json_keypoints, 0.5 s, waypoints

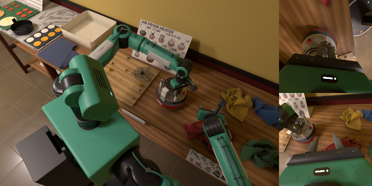R 567 -216 1101, 69 42 -59, 52 -85 0, 52. L 574 -24 1033, -1 -2 -100, -94 33 0, 15. Base. Camera -10 -323 1887, 40 43 -81, 74 -67 1
{"right": {"points": [484.5, -267.0, 1171.4, 548.6, -185.7, 1100.8, 586.1, -247.1, 1100.7]}, "left": {"points": [575.4, -21.3, 1152.6, 557.6, -17.8, 1032.7, 590.4, -29.2, 1032.6]}, "base": [0.0, 0.0, 0.000]}

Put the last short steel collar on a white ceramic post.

{"right": {"points": [484.4, -266.9, 1171.6, 548.4, -185.8, 1100.8, 585.9, -247.1, 1100.9]}, "left": {"points": [575.4, -21.4, 1146.6, 551.6, -15.9, 1026.8, 596.6, -31.5, 1026.6]}, "base": [0.0, 0.2, 0.000]}
